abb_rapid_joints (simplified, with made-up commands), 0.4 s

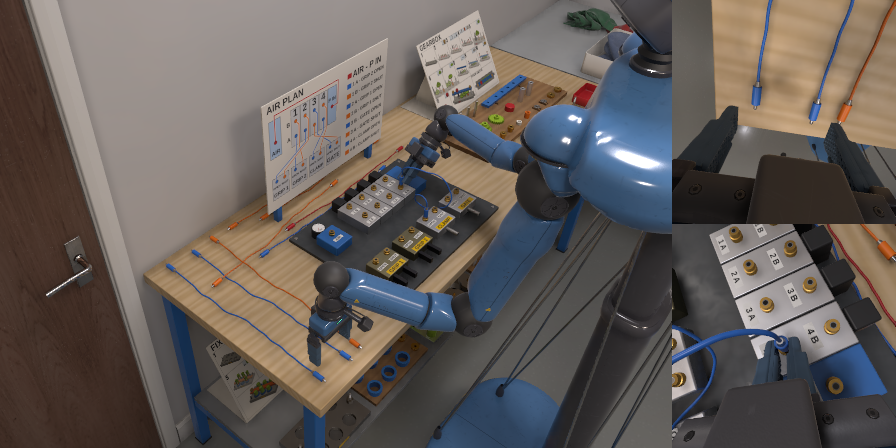R joints 12 30 63 39 -90 -86, 637 -184 78, 17 61 -77, 97 -26 0, 11. L joints 38 8 106 0 -114 -39, 384 459 85, 0 0 -100, 0 -100 0, 94. Torso joints 755. Base. Camera -212 1165 1279, 48 -58 -66, -76 -65 2
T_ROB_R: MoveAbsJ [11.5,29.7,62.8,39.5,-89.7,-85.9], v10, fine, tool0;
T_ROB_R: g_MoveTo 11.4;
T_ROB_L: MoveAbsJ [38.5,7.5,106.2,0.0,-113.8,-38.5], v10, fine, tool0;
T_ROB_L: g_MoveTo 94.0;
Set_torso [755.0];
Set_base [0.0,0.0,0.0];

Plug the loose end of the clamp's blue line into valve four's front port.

T_ROB_R: MoveAbsJ [11.4,30.6,58.4,39.0,-87.1,-87.8], v50, fine, tool0;
T_ROB_R: g_MoveTo 0.0;
T_ROB_L: MoveAbsJ [38.1,7.8,105.8,-0.2,-113.8,-38.2], v10, fine, tool0;
Set_base [0.2,0.0,0.0];
